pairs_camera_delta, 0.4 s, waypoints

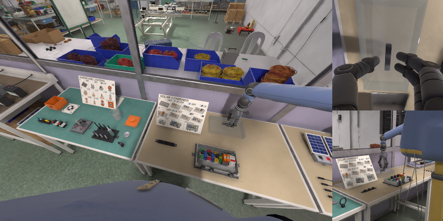R 550 98 964, 1 64 77, -24 75 -62, 36, tips 0 -30 177, 15 29 178, -15 28 178. Base. Camera 906, -1 -64 -77

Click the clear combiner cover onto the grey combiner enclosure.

position x=-1 y=+17 z=+21 rotation rx=+0.4 ry=-0.3 rz=-0.2 grip=-12 thumb thumb_x=+0 thumb_y=+6 thumb_z=-1 index index_x=+0 index_y=-6 index_z=-1 middle middle_x=+0 middle_y=-5 middle_z=-1
